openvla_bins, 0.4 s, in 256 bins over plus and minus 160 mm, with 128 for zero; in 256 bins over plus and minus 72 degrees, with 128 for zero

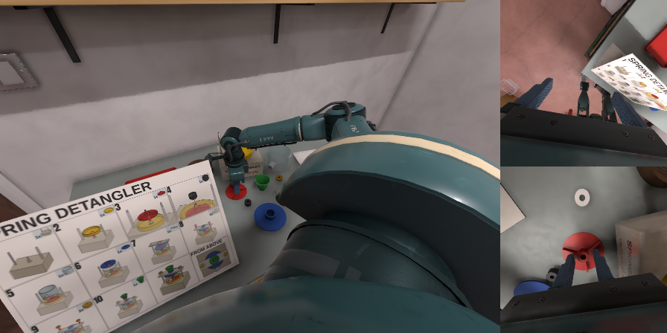R -53 76 706, 0 75 66, -23 -64 73, 34. L -482 114 113, 0 75 66, 63 -52 58, 110. Base. Head -51 41. Camera 550, 0 -75 -66

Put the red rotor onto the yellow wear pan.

127 128 128 128 128 128 35 128 128 128 128 128 128 255 128 128 128 128 128
